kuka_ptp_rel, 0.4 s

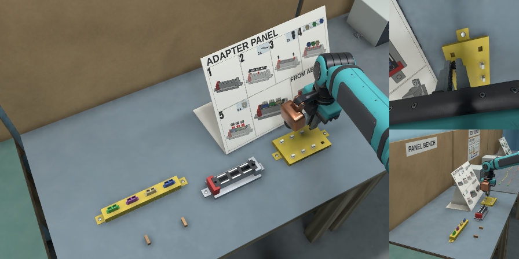R joints 16 2 110 0 69 -113, 629 -162 50, 0 0 -100, -99 -12 0, 9. Camera 124 390 965, 54 -20 -82, -34 -94 0

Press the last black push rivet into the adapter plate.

PTP_REL {A1 -7.84, A2 -3.84, A3 1.39, A4 -0.01, A5 2.47, A6 7.84}
GRIP(0.0)
